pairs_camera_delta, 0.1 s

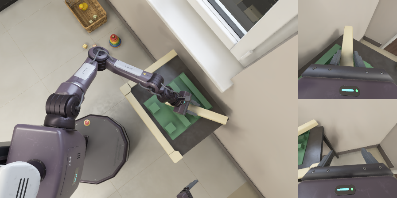R 244 437 1010, 71 -29 64, 48 87 -14, 90. L 243 54 1109, 79 36 49, -34 93 -14, 41. Base. Camera 1193, 0 -16 -99

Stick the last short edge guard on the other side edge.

R: position x=+0 y=+0 z=+0 | L: position x=+4 y=+25 z=-5 rotation rx=-0.1 ry=-1.4 rz=-8.4 grip=-14 | base forward=+0 left=+0 turn_left=+0.0
